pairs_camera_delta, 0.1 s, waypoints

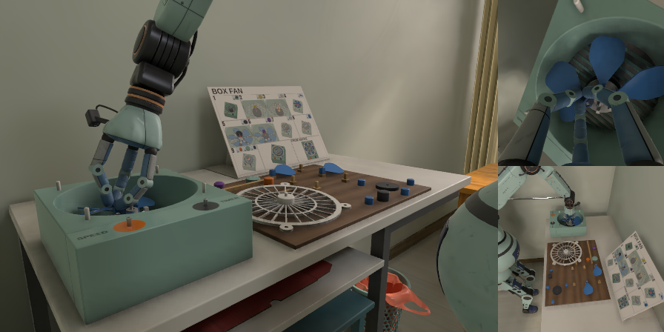R -215 52 546, -29 96 -4, 69 24 68, 6, tips 0 -7 146, 11 5 145, -13 6 146. Base. Camera 255, -2 -98 -22

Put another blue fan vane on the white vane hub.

position x=-2 y=+3 z=+5 rotation rx=-2.4 ry=+1.4 rz=+3.0 grip=-6 thumb thumb_x=+0 thumb_y=+5 thumb_z=-2 index index_x=-12 index_y=-3 index_z=-6 middle middle_x=+13 middle_y=-4 middle_z=-6 | base forward=+0 left=+1 turn_left=+0.0
